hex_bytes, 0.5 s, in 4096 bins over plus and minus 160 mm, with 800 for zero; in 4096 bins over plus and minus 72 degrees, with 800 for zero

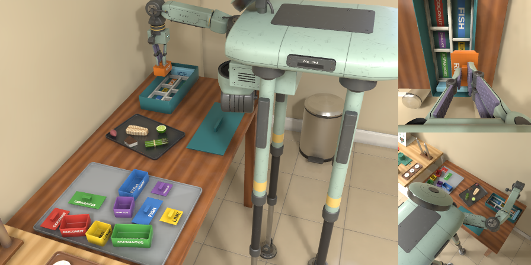R -209 817 1652, 0 100 0, -93 0 36, 11. Base. Camera 961, -3 60 80, 100 5 0

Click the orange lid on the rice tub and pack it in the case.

68B83A85380A801801FFF800800800
